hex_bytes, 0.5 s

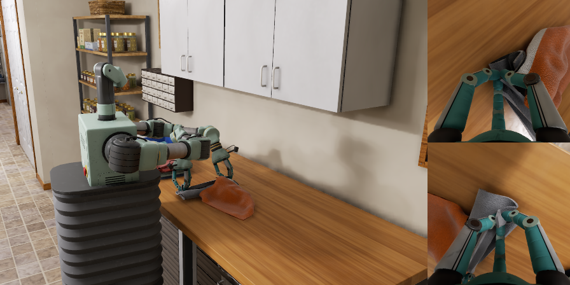R -134 725 1747, 9 97 -21, -45 23 86, 7, tips 0 -3 147, 11 8 146, -14 12 146. L 81 721 1879, 40 85 -34, 32 -48 -82, 0, tips 0 11 145, 7 -2 143, -4 -3 142. Base. Camera 765, 0 28 96, 100 -1 0

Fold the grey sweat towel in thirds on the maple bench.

7FE74D7508017BD7DDE4780080080080080080080080080083F90C75B88B7F57E3F2F800800800800800800800800800800800800
